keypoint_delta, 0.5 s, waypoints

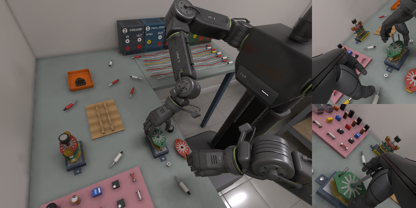R 57 517 334, 0 100 -5, -90 -2 -44, 61, tips 13 2 105, 18 76 105, 4 76 106, -11 76 102, -23 77 91. L 164 456 198, 0 97 25, 100 0 -1, 16, tips 13 -19 105, 12 -59 106, 6 -36 62, -8 -34 55, -18 -33 50. Base. Camera 619, 7 73 68, 100 -9 0

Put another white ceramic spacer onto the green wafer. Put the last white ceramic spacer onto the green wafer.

R482481550494500518512501488t500500500i500500500m500500500r500500500l500500500 L455547513496497511505497511t500501500i500500500m500500500r500500500l500500500 B500500500
